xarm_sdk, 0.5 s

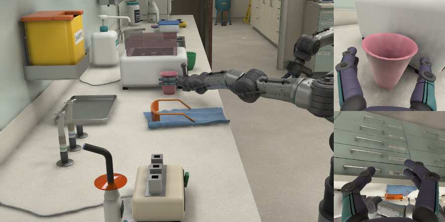R 271 -40 49, 23 38 -90, -88 47 -2, 40, tips 0 -26 96, 8 26 96, -8 25 97. L 650 148 59, 99 -5 -10, -5 -100 0, 83, tips 0 50 96, 8 -49 96, -8 -49 97. Camera -462 1223 474, 69 -65 -33, -69 -72 -2
right.set_servo_cartesian([270.9, -39.9, 49.1, -178.5, 26.4, -117.4])
right.set_gripper_position(408)
right.move_thumb(0.0, -25.7, 95.7)
right.move_index(7.6, 25.8, 96.3)
right.move_middle(-7.6, 25.3, 96.5)
left.set_servo_cartesian([649.6, 148.5, 59.0, -179.3, -84.1, -3.8])
left.set_gripper_position(850)
left.move_thumb(0.0, 50.4, 96.2)
left.move_index(7.6, -49.3, 96.5)
left.move_middle(-7.6, -49.3, 96.8)

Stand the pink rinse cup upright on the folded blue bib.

right.set_servo_cartesian([271.1, -40.0, 48.8, -178.5, 26.4, -117.4])
right.set_gripper_position(405)
right.move_thumb(0.0, -26.5, 95.3)
right.move_index(7.6, 25.7, 96.3)
right.move_middle(-7.6, 25.0, 96.5)
left.set_servo_cartesian([649.7, 148.5, 59.4, -179.2, -84.2, -4.0])
left.set_gripper_position(691)
left.move_thumb(0.0, 40.5, 96.5)
left.move_index(7.6, -36.3, 96.7)
left.move_middle(-7.6, -38.3, 97.1)
